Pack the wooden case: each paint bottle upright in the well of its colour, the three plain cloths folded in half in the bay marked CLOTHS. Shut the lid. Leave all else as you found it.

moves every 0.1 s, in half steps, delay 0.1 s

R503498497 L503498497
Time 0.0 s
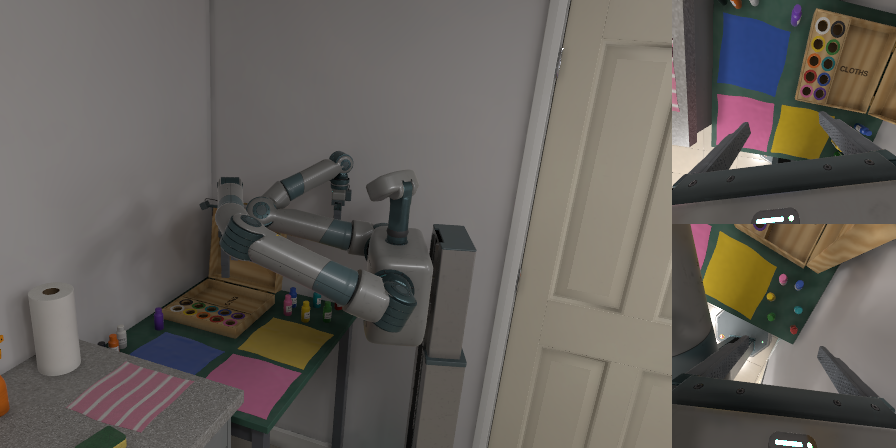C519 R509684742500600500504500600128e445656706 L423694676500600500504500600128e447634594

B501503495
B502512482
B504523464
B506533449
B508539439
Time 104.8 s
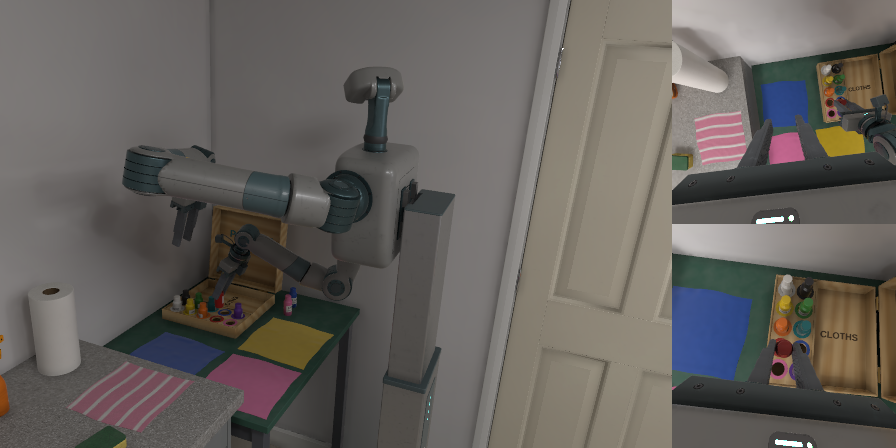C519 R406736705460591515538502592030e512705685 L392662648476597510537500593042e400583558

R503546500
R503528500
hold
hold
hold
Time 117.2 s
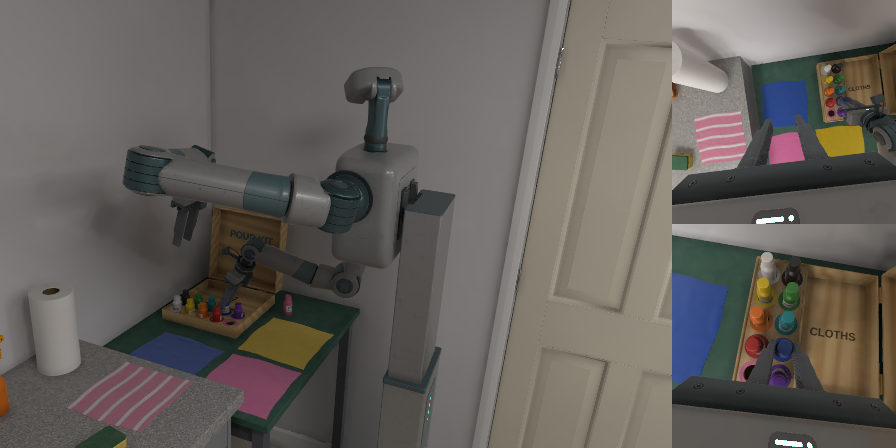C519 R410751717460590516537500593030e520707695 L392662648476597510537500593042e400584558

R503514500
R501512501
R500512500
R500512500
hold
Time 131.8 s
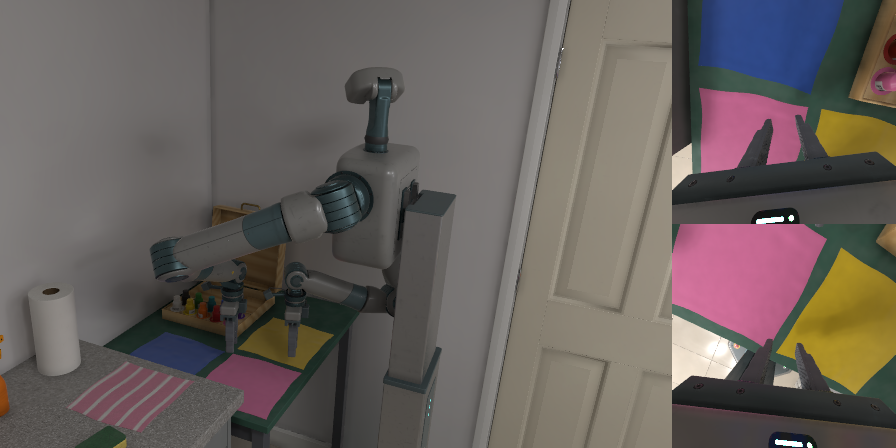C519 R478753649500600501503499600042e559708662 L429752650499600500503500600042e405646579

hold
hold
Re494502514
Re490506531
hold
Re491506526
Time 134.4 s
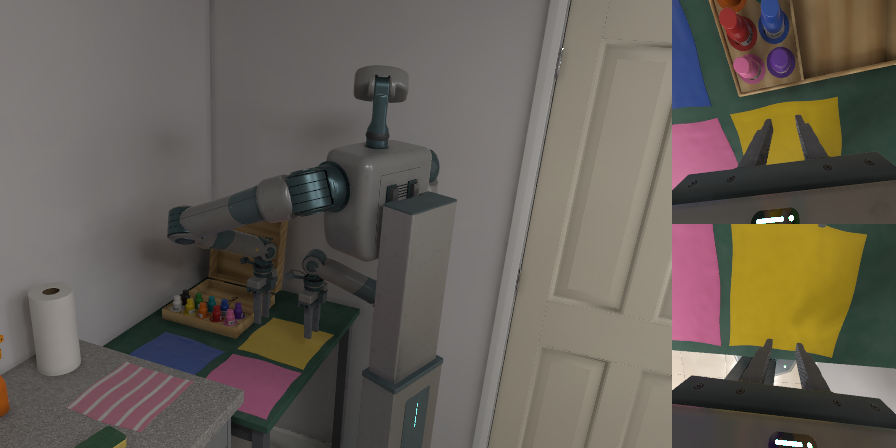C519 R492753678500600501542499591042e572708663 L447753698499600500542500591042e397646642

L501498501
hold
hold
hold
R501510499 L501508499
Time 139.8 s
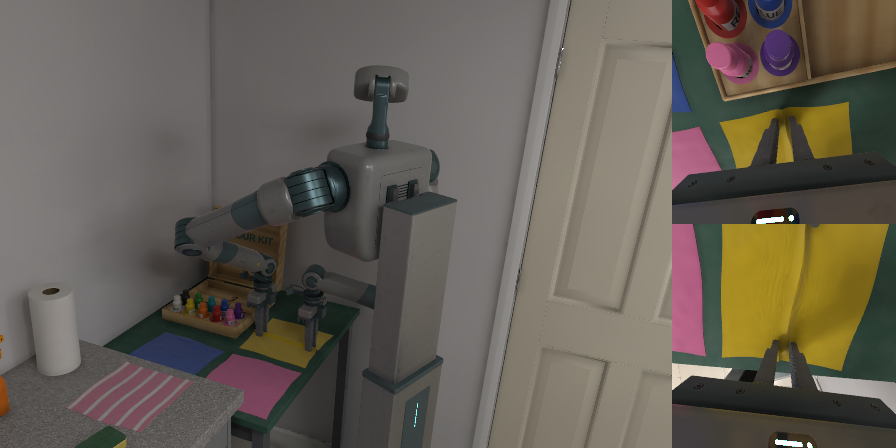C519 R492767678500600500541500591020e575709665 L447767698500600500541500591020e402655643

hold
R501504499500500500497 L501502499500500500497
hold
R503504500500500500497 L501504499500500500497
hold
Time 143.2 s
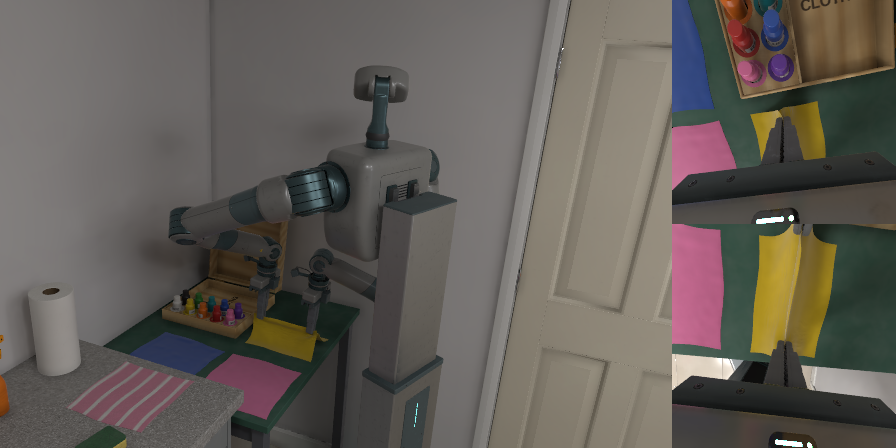C519 R491749680490599505541500591002e578708663 L446749700490599505541500591002e398647643

R497418554512498516500 L493418552512498519500
R497432572515496516500 L493432568513496518500
R498446585513496515500 L495446579513496518500
R499458592515494514500 L496458586513494515500
R499464598515494514500 L495464590515494514500
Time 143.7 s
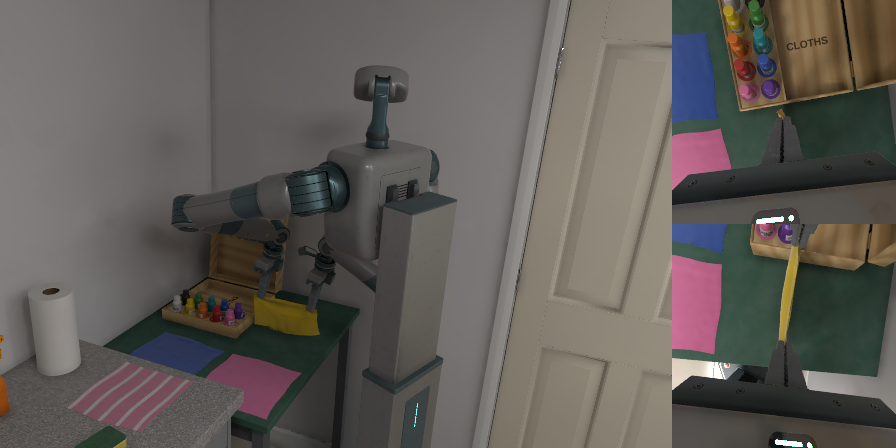C519 R489735692478597513539497592002e578709669 L445735711479597512539497592002e398640650

R496466598515494514500 L492466593515494514500
R493468597515496514500 L488470591515496514500
R483472590514496509500 L480472585513496512500
R477478579511498506500 L473478578512498508500
R471484563508498503500 L468484563511498503500
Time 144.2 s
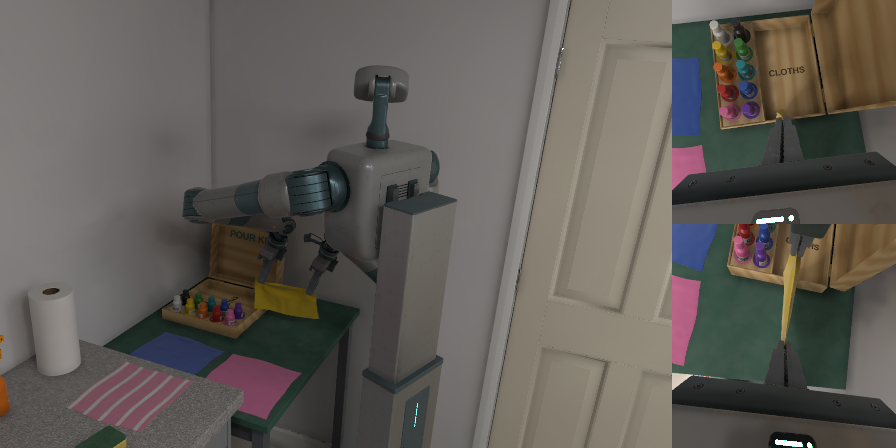C519 R487729711470593521536491593002e579710682 L442729729470594519537492593002e404637661

R469490549507498502500 L466490549
R472492535506500500500 L470492535506500500500
R479494524504500499500 L476494524
R488496513 L486496515503500500500
hold
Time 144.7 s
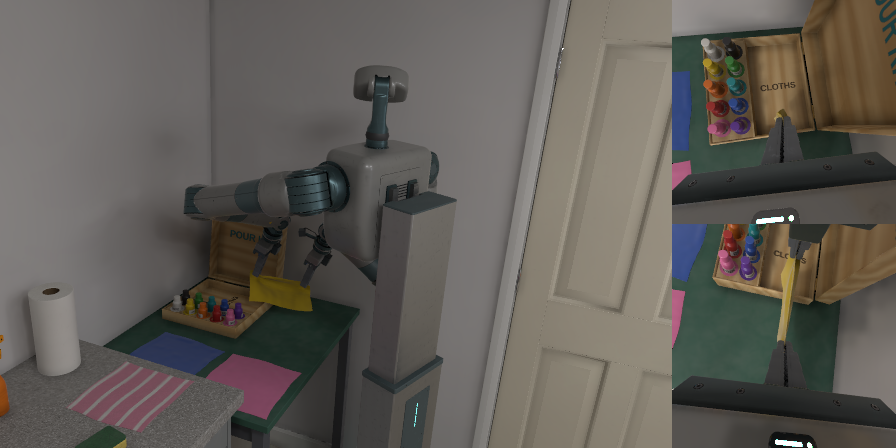C519 R482727720469592524536488593002e574711689 L436727738470593523536489592002e405635663

hold
hold
hold
hold
hold
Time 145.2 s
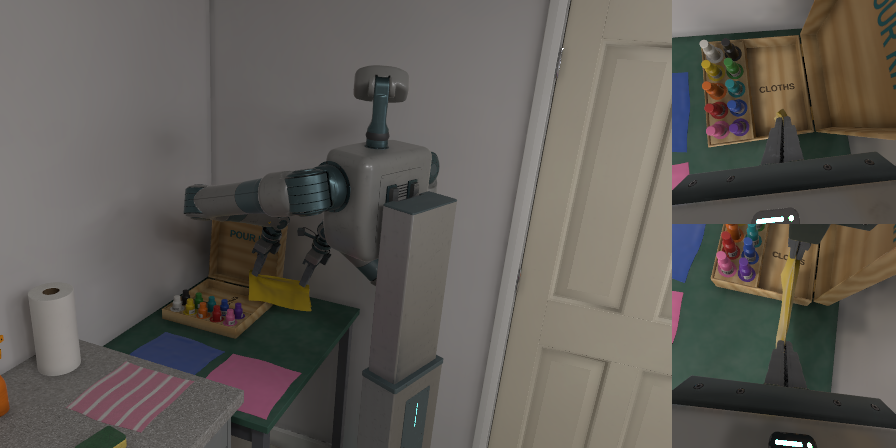C519 R481727721469592524536488593002e572711690 L436727739470592524536488592002e405635662

hold
hold
hold
hold
hold
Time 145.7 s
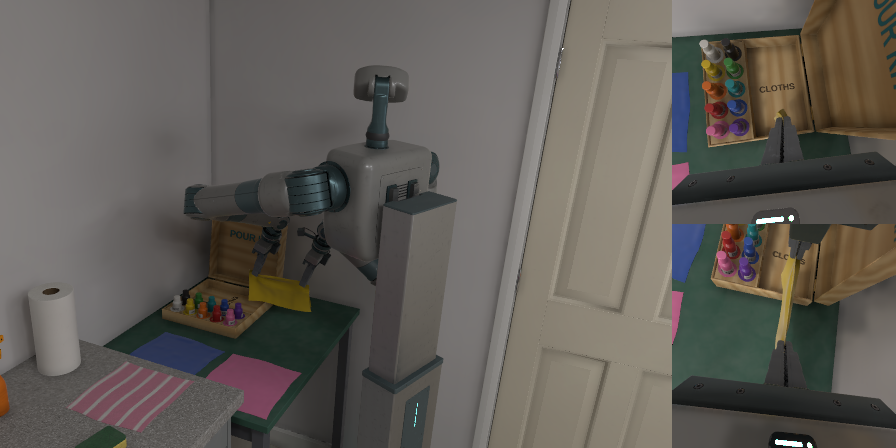C519 R481727721469592524536488593002e572711690 L436727739470592524536488592002e405635662

hold
hold
hold
hold
hold
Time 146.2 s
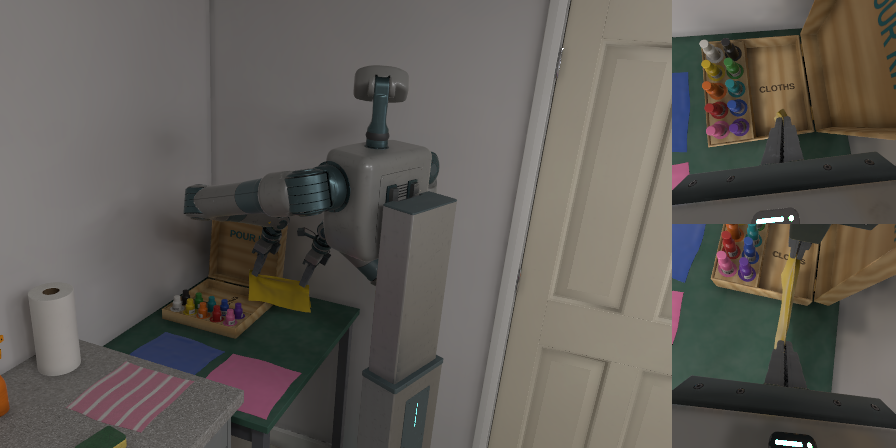C519 R481727721469592524536488593002e572711690 L436727739470592524536488592002e405635662

hold
hold
hold
hold
R491498502 L487498504501500501500
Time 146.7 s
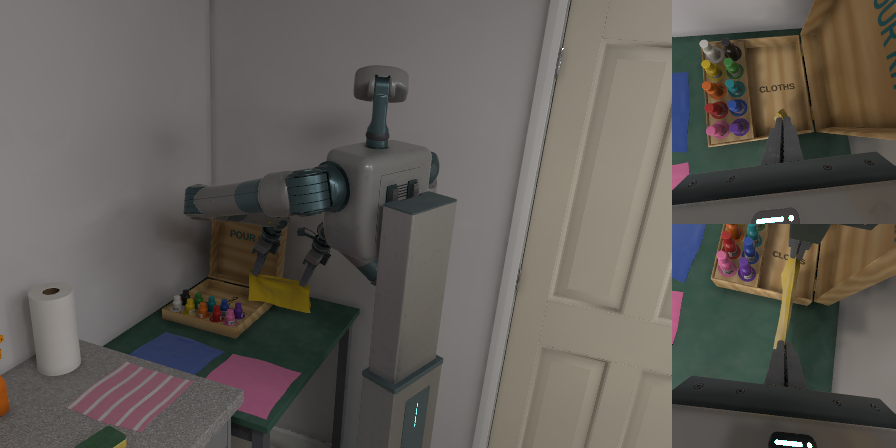C519 R481727721469592524536488593002e572711690 L436727739470592524536488592002e405635662

R477500507500500497500 L475496509503498500500
R458500516 L457496517
R443498524502500496500 L442498525504500499500
R429498531502500496500 L427498533504500499500
R417498536503500495500 L417498536506500498500
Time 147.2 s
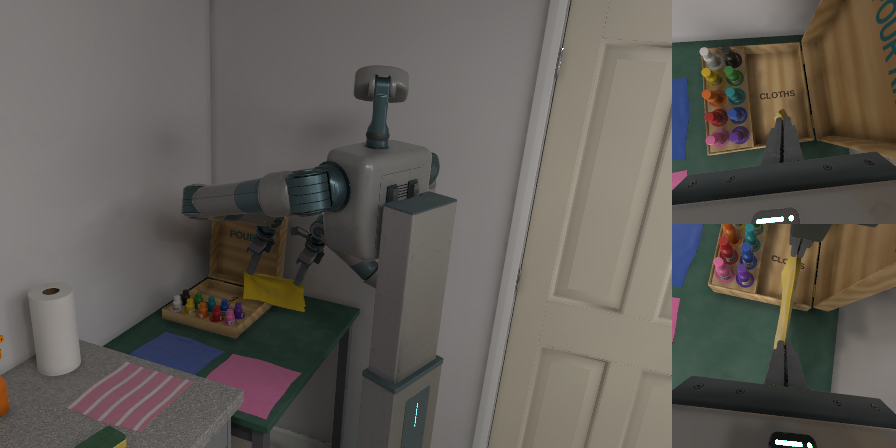C519 R475728724470592525536487593002e566711692 L429727741470592525536487592002e403634661

R411498539 L410496537504500496500
R407496540504502496500 L407496540504500496500
R407496540 L407496540504502496500
R407496540504502496500 L408496541
R407496540 L407496540506502498500
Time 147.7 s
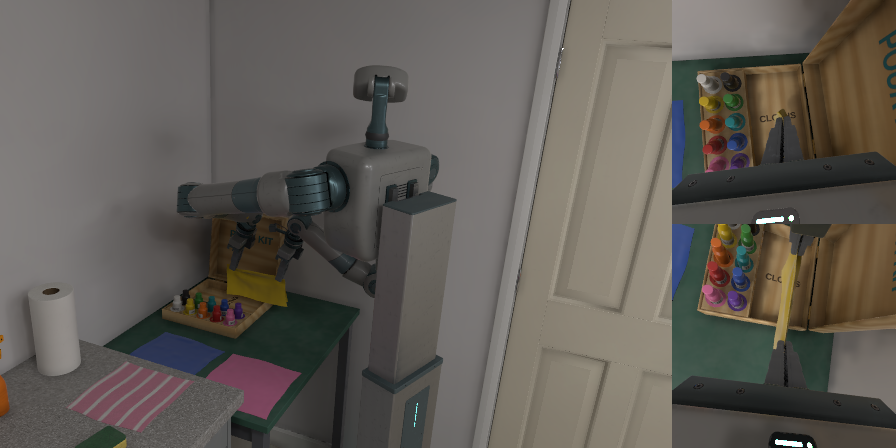C519 R457728731474593527536484592002e548708698 L411727749474593527536484592002e401632658

R406496541504500496500 L408496541504500496500
R407498543504500496500 L408498541504500496500
R408500544504500496500 L411500544504500496500
R422510551505502493500 L425510551507502493500
R441520558506502492500 L443522556509502492500
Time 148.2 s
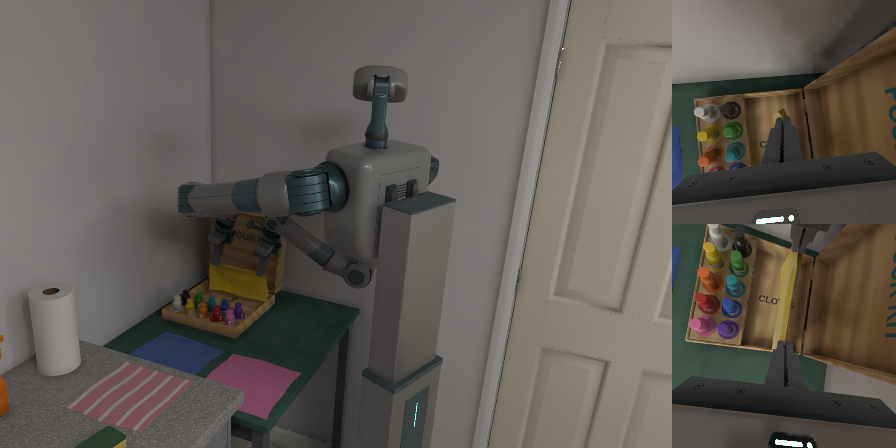C519 R438728740477593529535480591002e531702704 L393728758477593529535481591002e401632659

R472532562508502488500 L474534561510502491500
R498540564508502488500 L498540561511502488500
R515538559508502488500 L515538556509502489500
R520532552506502492500 L520530549
R519522539 L519522539504500496500
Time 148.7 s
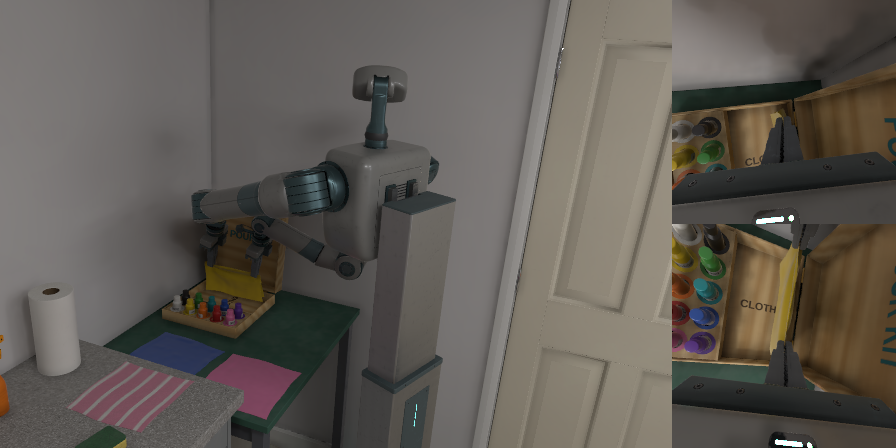C519 R434735751485593534535473590002e523698710 L389735769485593534535473589002e410639667

R514514531503502497500 L514514528503500497500
L509508516
R505502509501500499500
hold
hold
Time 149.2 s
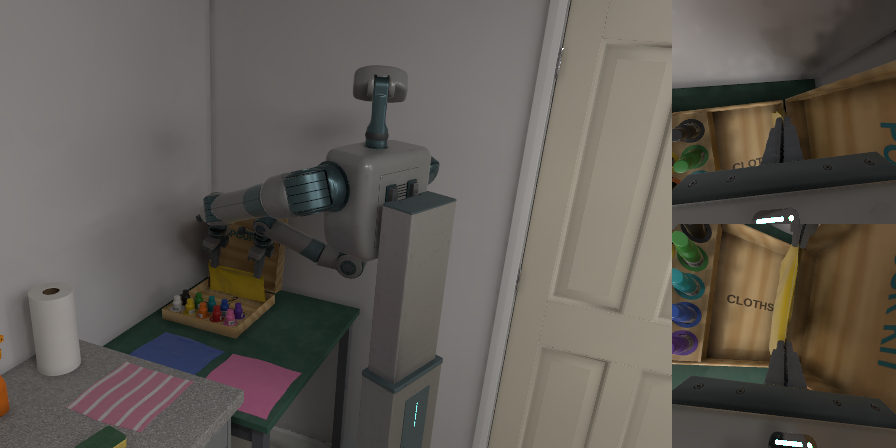C519 R436738756487593535535471589002e525698713 L390738774487592536535471589002e417643673

L504496496
hold
hold
hold
hold
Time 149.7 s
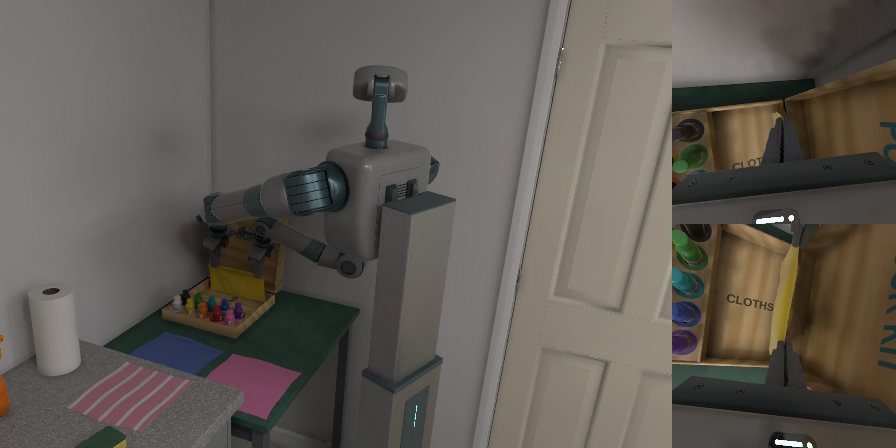C519 R436738757487593535535471589002e525698713 L391738774487592536535471589002e417643673

hold
hold
L503494495
hold
hold
hold
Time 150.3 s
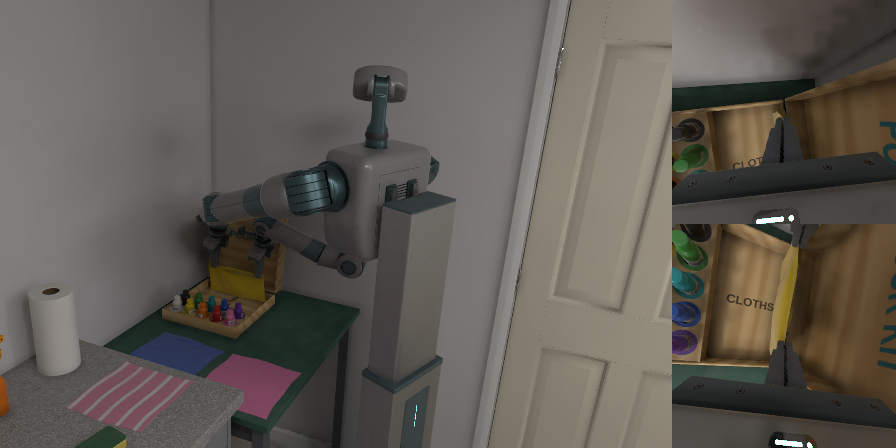C519 R436738757487593535535471589002e525698713 L391737774486592536535471589002e417642672

hold
R499498493 L500500492499500499500
R495500486 L498506483
R490506474 L494510473499502499500
R488510465501500499500 L491514463
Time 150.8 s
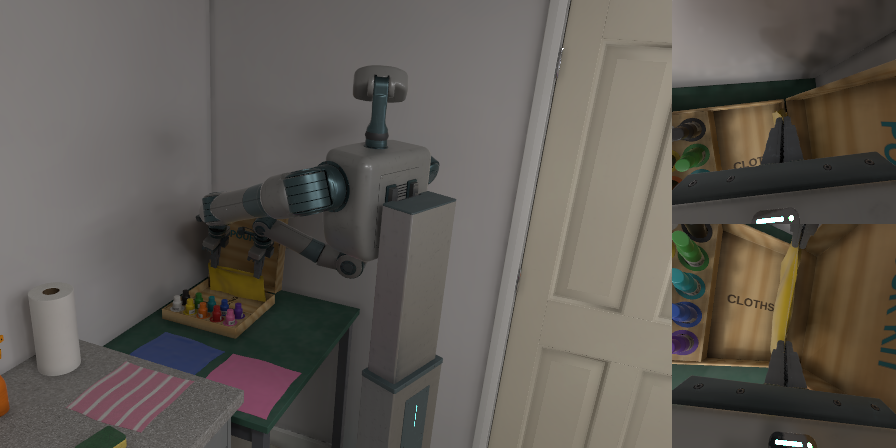C519 R435738756487593535535471589002e524698713 L391738773487593535535471589002e417643672

R487518458 L487518455
R486524454 L484524452501500499500
R484532452501500499500 L483530451500500497500
R484536455500500497500 L486534454502500496500
R485540457500502497500 L486536454
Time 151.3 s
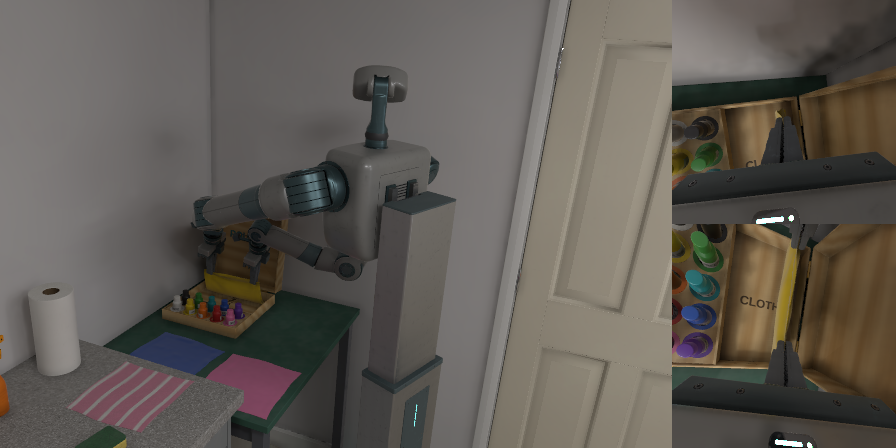C519 R433742748488593536535470589002e523698708 L388742766488593535535471589002e411645665

R485538457e483494483 L487538455
R485540457501500499500e486494496 L485540457501500499500
R487540458501500499500e487492506 L487542458503502497500
R487542461501500499500e483492505 L487540458
R488542462500500497500e481490506 L488540460
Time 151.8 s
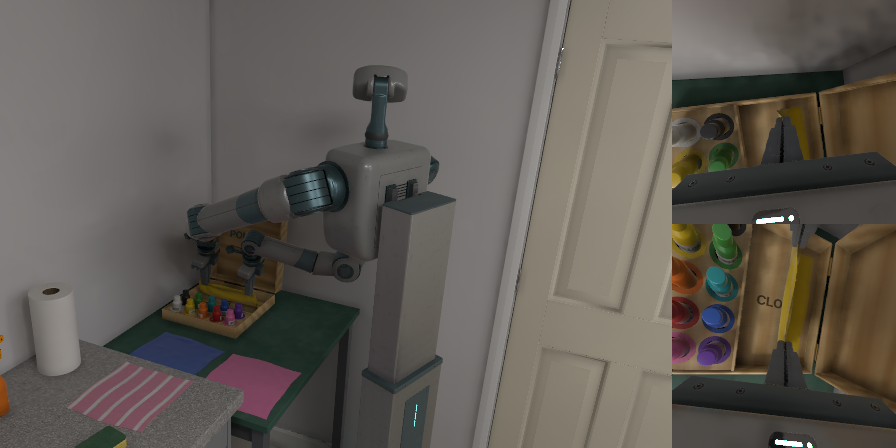C519 R429750740490592537535469588002e520697705 L384750757490593536535469589002e408649658

R488540462e481488509 L489538461500500497500
R488536465501500499500e480488505 L489536464
R490530471e481488503 L492530470
R494526476e483490505 L494526476
R497520481500500500500e485492508 L497518481
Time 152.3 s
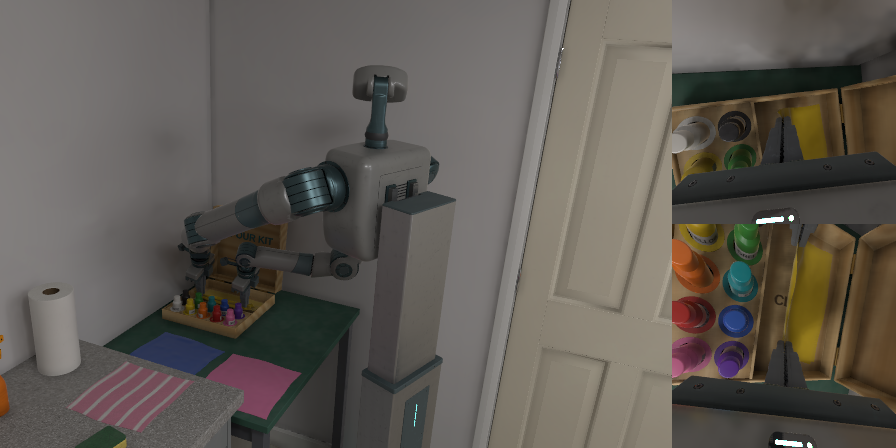C519 R426758733492592538534467588002e518696705 L382758750492593537534468588002e408654653

R498514486e487492512 L498512486501500499500
L499506490
R500502497
hold
hold
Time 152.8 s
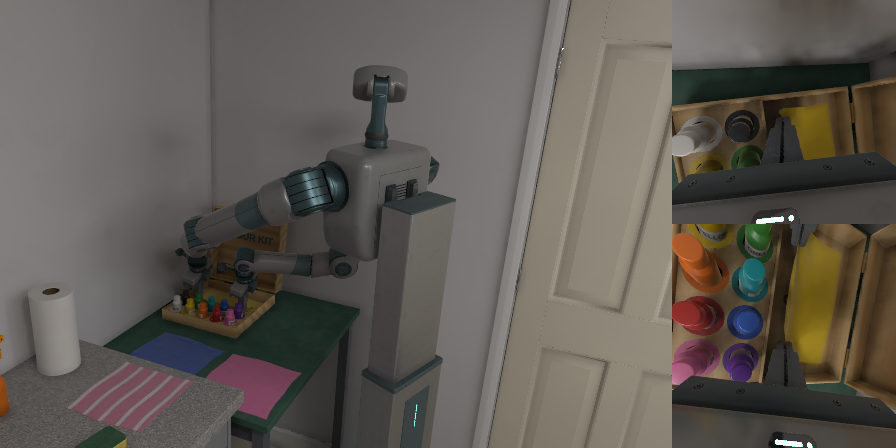C519 R425761730492592538534467588002e516695707 L381761748492592537534467588002e408656652

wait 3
L504496499
hold
L506496500
hold
hold
R503498500500500500514 L504498499499500501514
hold
hold
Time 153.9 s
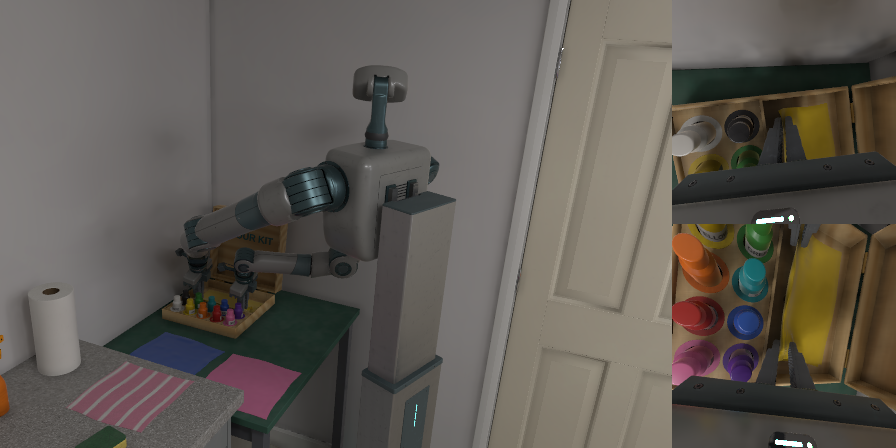C519 R425762730492592538534467588016e516695707 L381762748492593537534468588017e408656652

hold
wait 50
R503488495499500501500 L502484496500500503500
R502476490494500502500 L502472490498500504500
R501458486491500505500 L499456484495500507500
R502444485490500506500 L501444480493498507500
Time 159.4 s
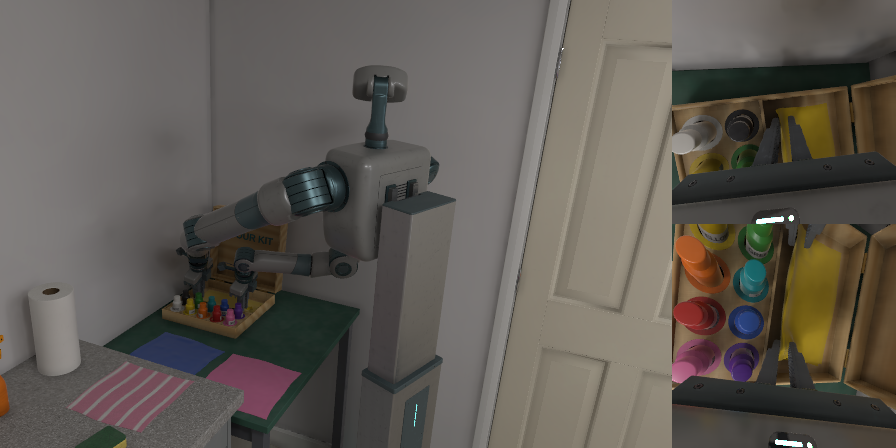C519 R425760730491593537534468588016e517695707 L381760747491593537535468588016e407654651

R505430485488500511500 L505428482490498509500
R511422488487498512500 L509420484487498512500
R513422491487498512500 L512418489487498512500
R514424495488498511500 L515424492487498512500
R513434496490500509500 L514434495487500509500
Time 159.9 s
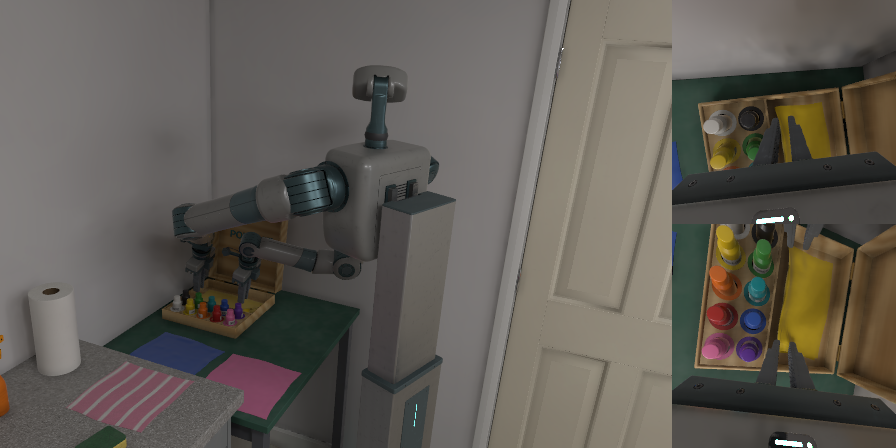C519 R426748727485595529536478591016e521697708 L381747744485594530535477591016e399644649

R511444498491500508500 L513444496490500506500
R510458499 L510456496491500505500
R507468499496500504500 L507466496
R504480499 L506478498497500503500
hold
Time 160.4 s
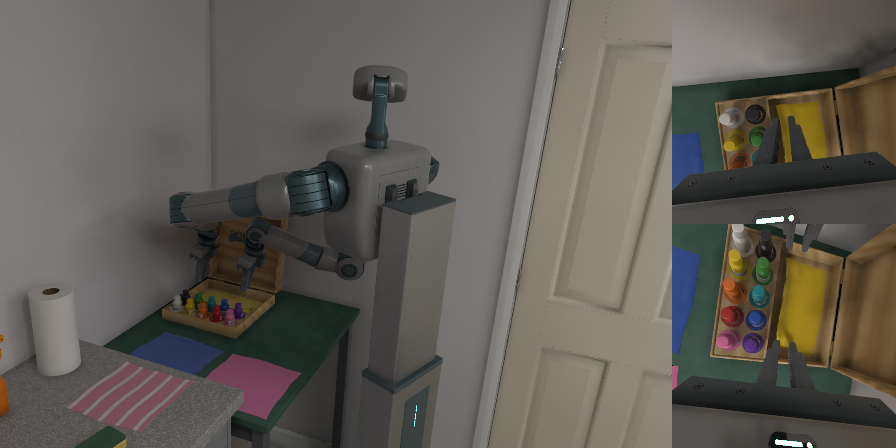C519 R428737726480595523536485592016e523698710 L383737744480595524536484592016e397637650

L504494499
hold
hold
hold
B500500503
B499501512
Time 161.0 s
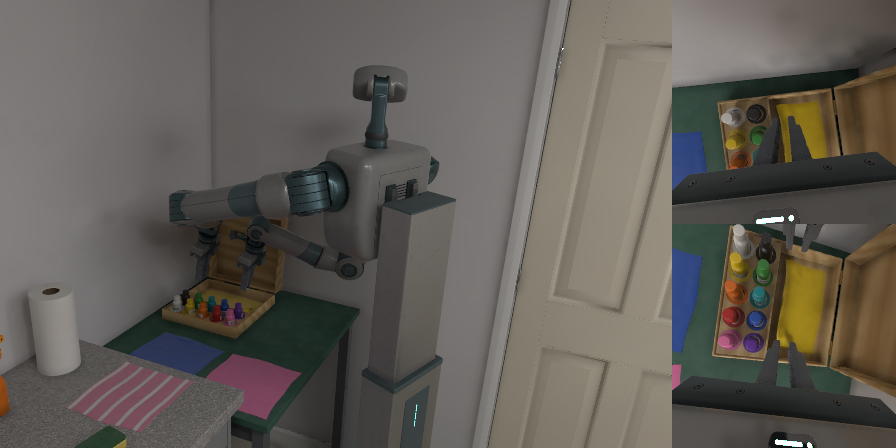C519 R428736726480595523536486592016e523698710 L383736744480595523536485592016e397636650

B498502526
B498503540
R502496496500500500500 B497504551
B496504561
B495505568
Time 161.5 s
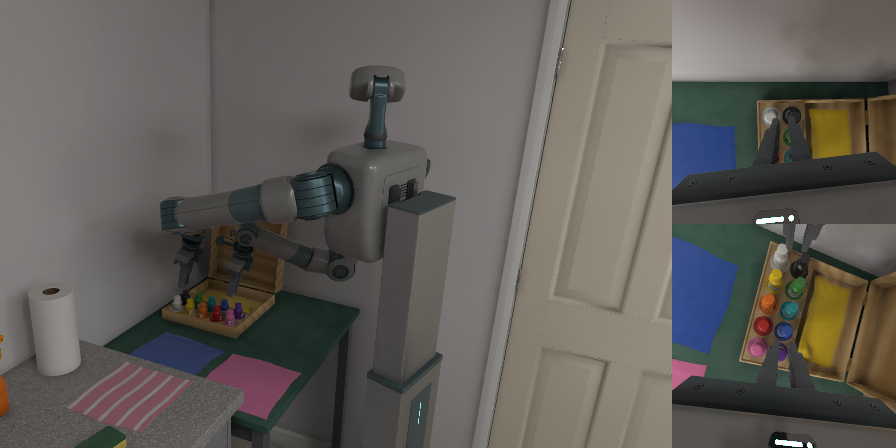C519 R416736709477595520524486596016e514698706 L369736720477595520524485596016e395636633

B495505573
R504498499 B495505575
B496505575
B496505572
B496504565
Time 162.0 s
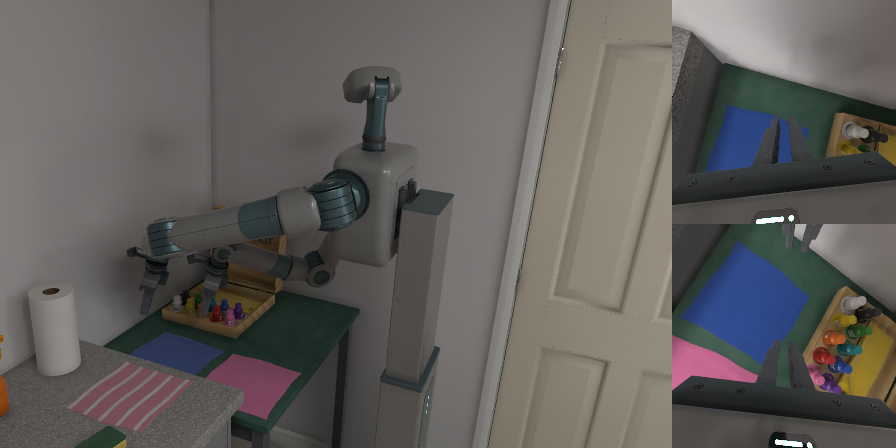C519 R400736668472595513497486599016e495698693 L352736666472595513497485599016e401636590

B496504557
B497503546
B498503534
B499502520
hold
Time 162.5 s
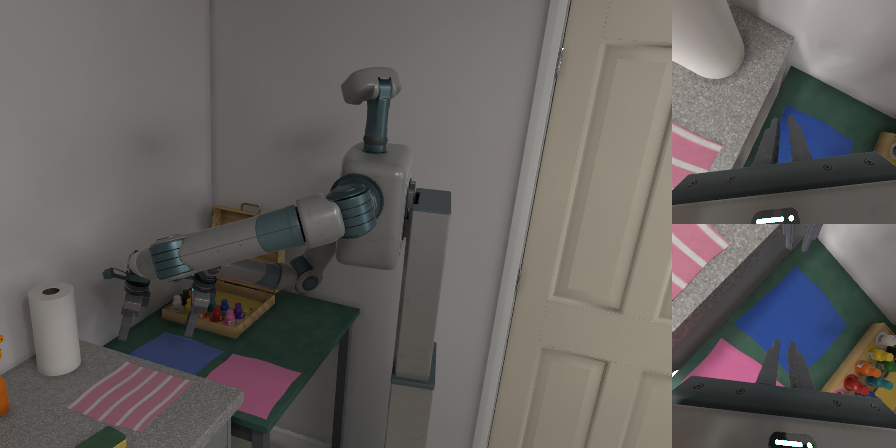C519 R396736640471595508479486597016e484698680 L349736630470595508479485597016e411636561

hold
hold
hold
hold
hold
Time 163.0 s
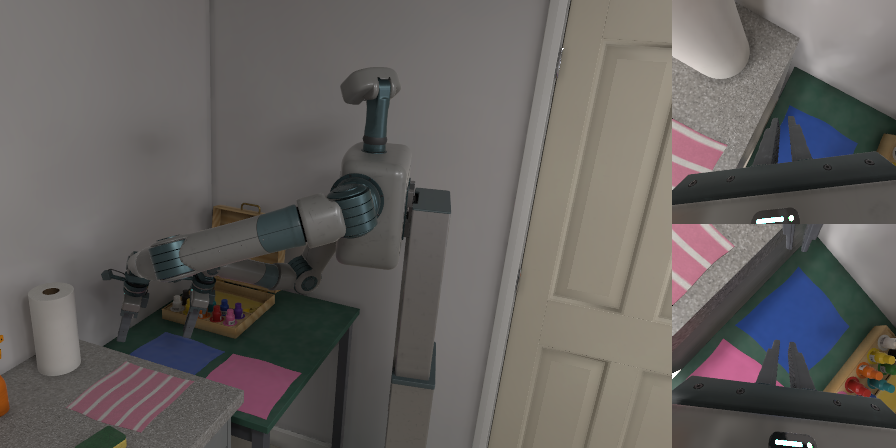C519 R396736640471595507479486597016e484698679 L349736629470595508479485597016e412636559

hold
hold
R501498501
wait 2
R504500510499494499526 L506502500499494499526
R505504520497486497500 L509506498496486496500
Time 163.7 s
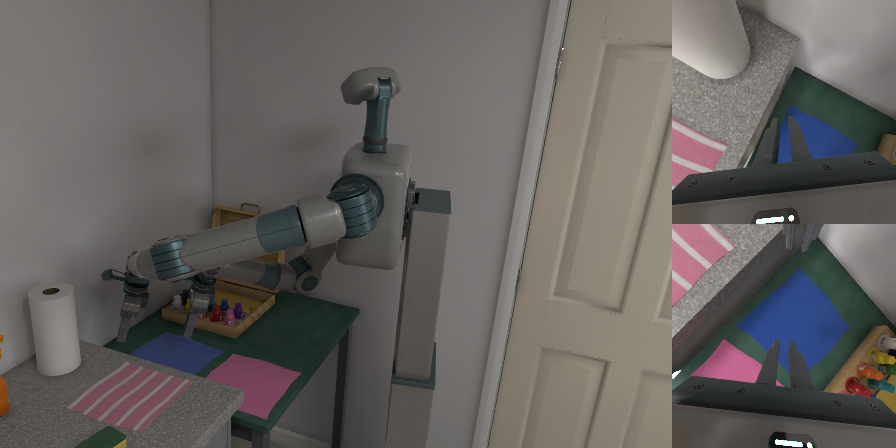C519 R396736640471595507479486597016e484698679 L349736629470595508479485597016e412636559

R502510536498478494500 L514512498496478493500
R502516547498470491500 L517516498496470490500
R501520558498464489500 L521520497496464487500
R501524564498458486500 L527524497498458486500
R499526568499456484500 L533526498499454484500
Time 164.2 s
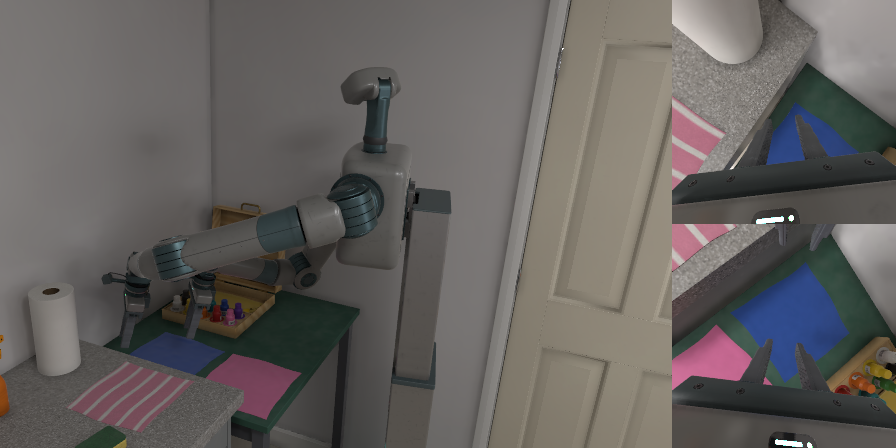C519 R395739647475597501461489592042e483698687 L351739629475597501461489592042e412638563

R496526568499454484500 L534526496499454484500
R492526569501454483500 L538526498502454485500
R492526566502452485500 L540526499502454485500
R488528564504452483500 L541528501504452483500
R488532562505452485500 L542530502505452485500
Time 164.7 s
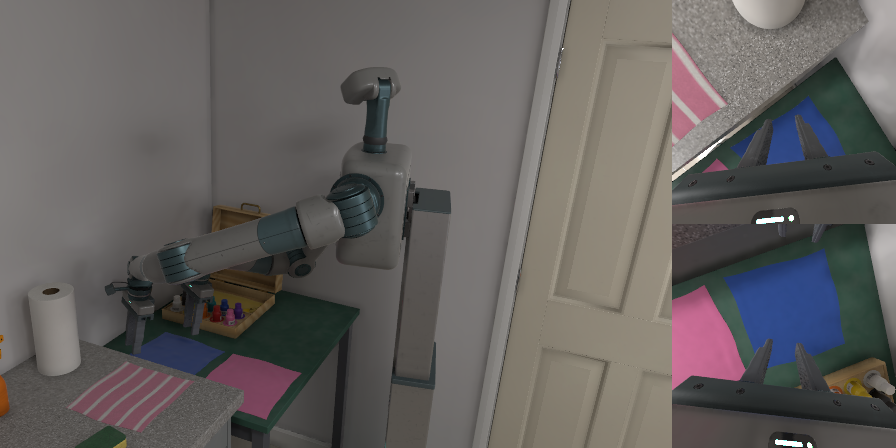C519 R394745661487599496434494574042e479694700 L358745628487599496434494575042e414642569

R484536560505454485500 L545538505505452485500
R483544556506454486500 L545544505506454486500
R484554549506460489500 L542554505506460489500
R485564540506466492500 L537566505506466492500
R491566526506476495500 L528568504506476495500
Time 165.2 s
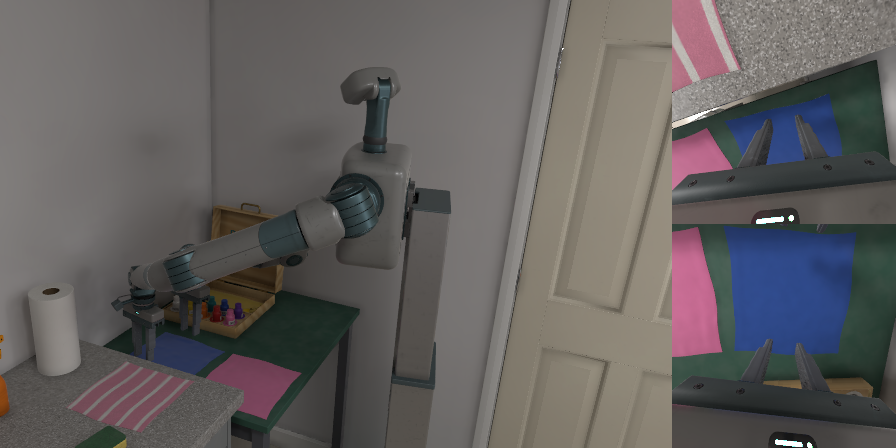C519 R390754672498600498414499550042e471687707 L366754629498600497414499550042e417648572

R495562515504484496500 L520564504504484496500
R498552510 L511552501
R500540506 L507540499501494499500
R500524503501498501500 L506522500
hold
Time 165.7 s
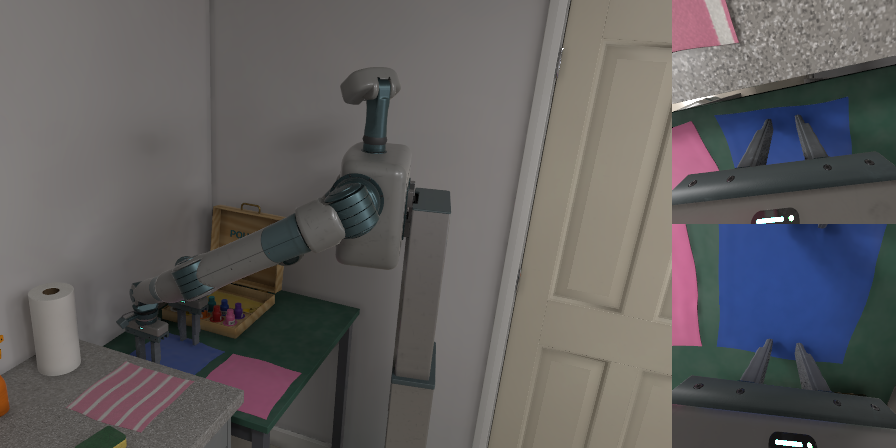C519 R389765675501600500409501542042e468685705 L368765630500600500409500542042e421656577

hold
hold
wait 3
R503500500 L501500499
R503502500 L501502499
R503504500 L504504499
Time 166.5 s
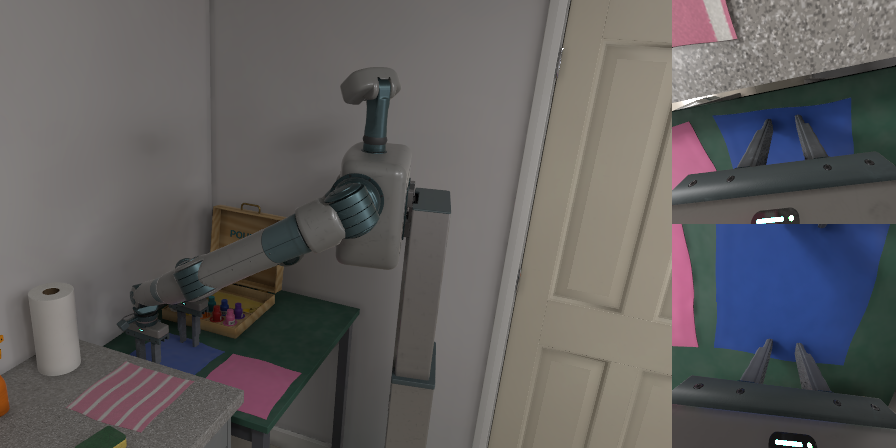C519 R389766675500600500409500542042e468685704 L368766630500600500409500541042e421657578

R501506499 L504504499
R501506499 L504506499
R501506499 L504506499
hold
L504504499
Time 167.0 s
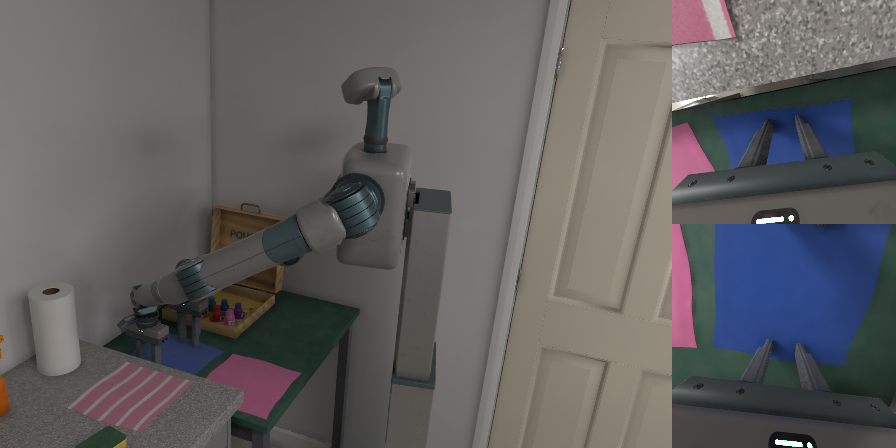C519 R389767675500600500409500542042e468685704 L368767630500600500409500541042e422657578

hold
R503504500
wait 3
R501504499500500500497 L504504499500500500497
L504502499
R501504499500500500497 L504502499500500500497
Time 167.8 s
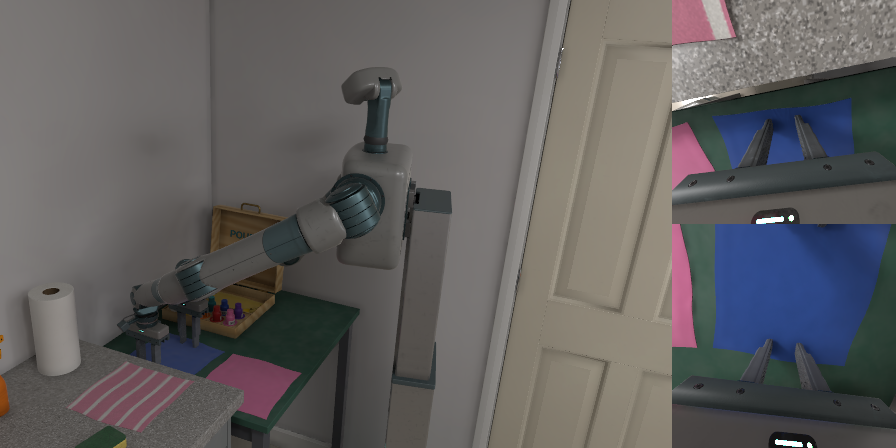C519 R389767675500600500409500542040e468685704 L368767630500600500409500541040e422657579

hold
R503504500499500501497 L504504499500500500497
hold
R503502500499500501497 L503502497500500500497
hold
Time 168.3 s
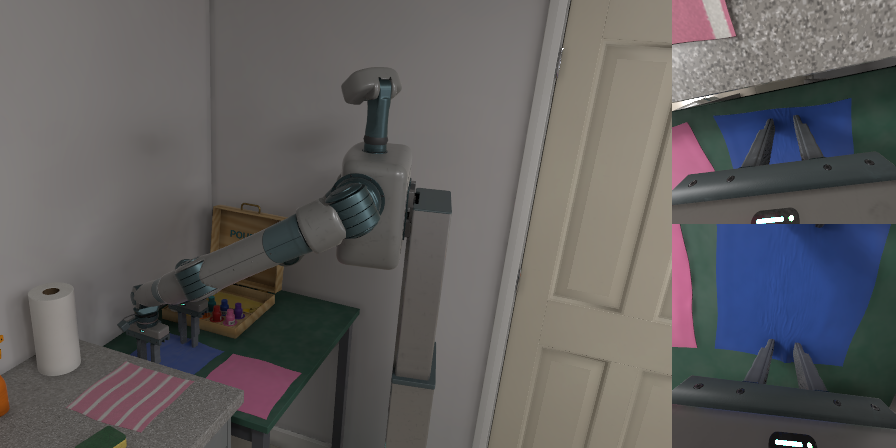C519 R389767675500600500409500542036e468685704 L368767630500600500409500541035e422657578

R503504500500500500497 L503504497500500500497
hold
R503504500500500500497 L503504497500500500497
hold
R503504500500500500497 L503502497500500500497
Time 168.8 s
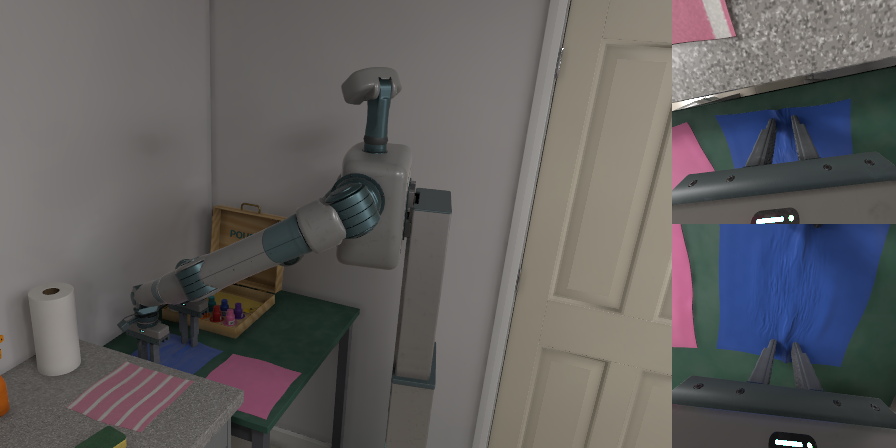C519 R389767675500600500409500542029e468685704 L368767630500600500409500541029e422657578

hold
R503504500500500500497 L504504499500500500497
hold
R503504500500500500497 L504504499500500500497
hold
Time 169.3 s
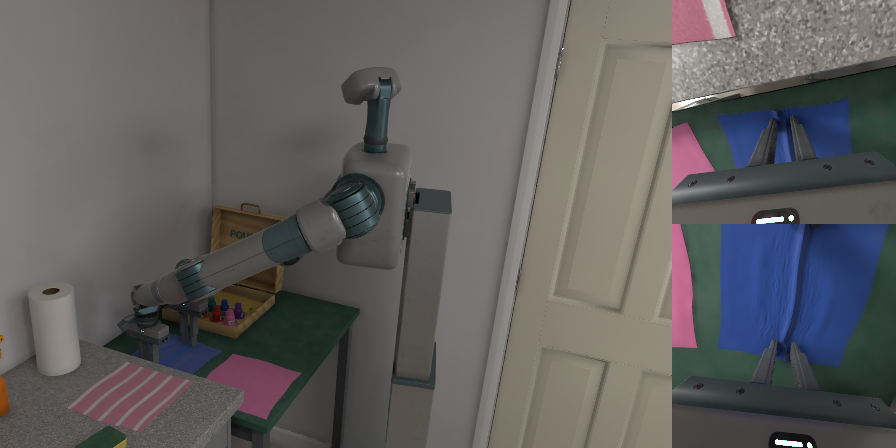C519 R389767675500600500409500542024e468685704 L368767630500600500409500542024e422657578

R503504500500500500497 L503504497500500500497
hold
R503506500500500500497 L503504497500500500497
R503504500
R503504500500500500497 L503502497500500500497
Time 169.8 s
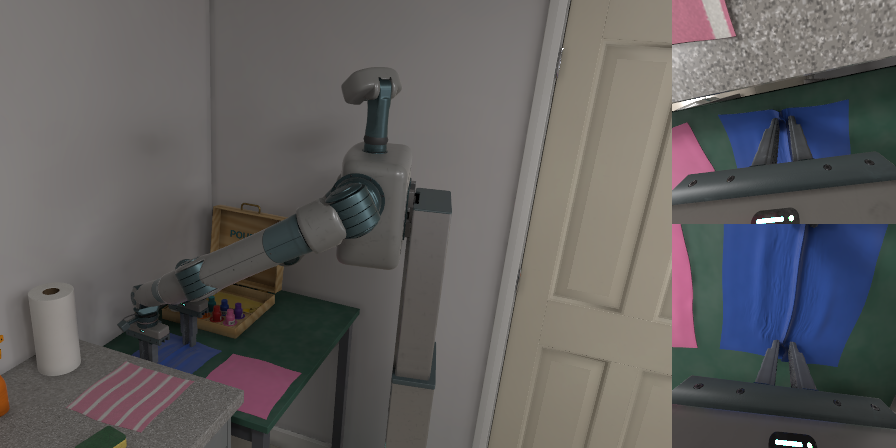C519 R389767675500600500409500542018e468685704 L368767630500600500409500542018e422657578

hold
R501504501500500500497 L503504497500500500497
hold
R503504500500500500497 L503504497500500500497
hold
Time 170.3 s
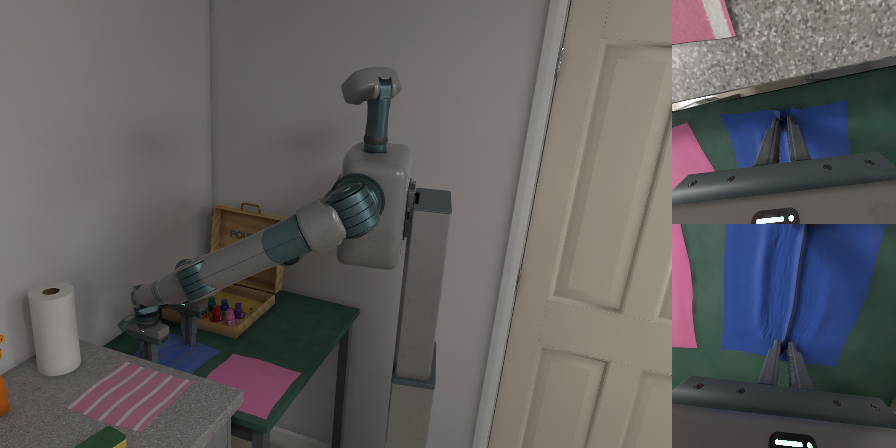C519 R389767675500600500409500542014e468685704 L369767630500600500409500542014e422657578

R504504502500500500497 L501504499500500500497
hold
R504506502500500500497 L503504497500500500497
hold
L503502497
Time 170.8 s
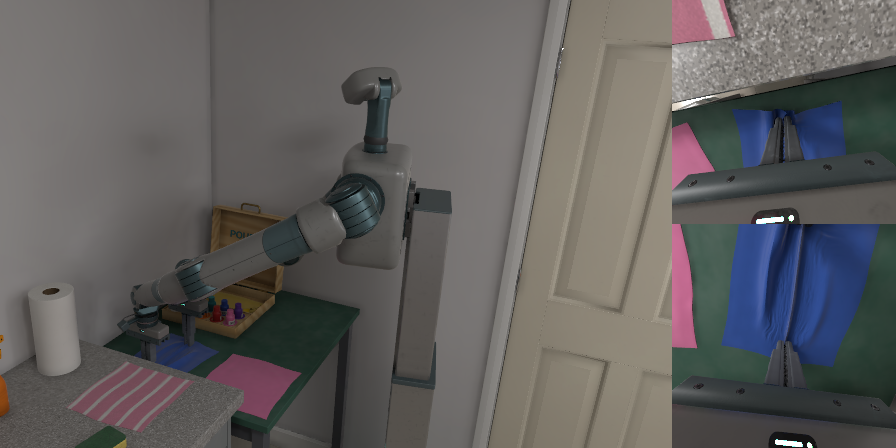C519 R389767675500600500409500542003e468685704 L368767630500600500409500542004e422657579

R504504502
L503504497
hold
R504506502
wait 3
R504492502497502500497 L503492497500500500497
R506478500 L503478497500502500500
R507456499496504501500 L500456497497504500500
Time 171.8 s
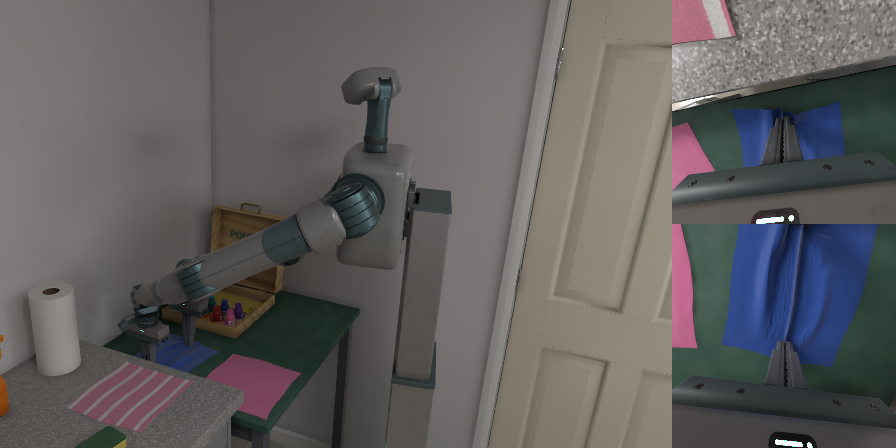C519 R389767674500600500409500542002e468685704 L369767630500600500409500542002e422657578

R507436496497504503504 L500434497496504501500
R509418495496506504500 L500416497494506502500
R510408494494508502500 L500406497493508504504
R510402491493510504500 L495400497493510504500
R512400487491514505500 L490398498491514505500
